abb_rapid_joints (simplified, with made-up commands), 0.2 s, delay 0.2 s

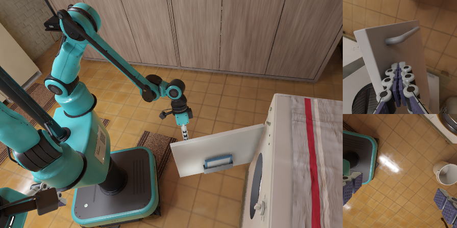R joints 56 -9 84 0 90 -56, 248 -479 1104, 0 0 -100, 0 -100 0, 116. L joints -20 44 148 19 82 20, 530 -84 712, 1 -36 -93, -2 93 -36, 0. Torso joints 29. Camera 520 -564 1500, -4 64 -77, 98 -13 -15
T_ROB_R: MoveAbsJ [55.6,-9.0,84.2,0.2,89.9,-55.6], v10, fine, tool0;
T_ROB_R: g_MoveTo 116.0;
T_ROB_L: MoveAbsJ [-19.6,44.1,147.7,19.4,82.2,19.6], v10, fine, tool0;
T_ROB_L: g_MoveTo 0.0;
Set_torso [29.3];

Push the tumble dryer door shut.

T_ROB_R: MoveAbsJ [55.6,-9.0,84.2,0.3,89.9,-55.6], v10, fine, tool0;
T_ROB_L: MoveAbsJ [-29.6,47.4,147.2,18.5,68.8,46.2], v300, fine, tool0;
T_ROB_L: g_MoveTo 0.2;
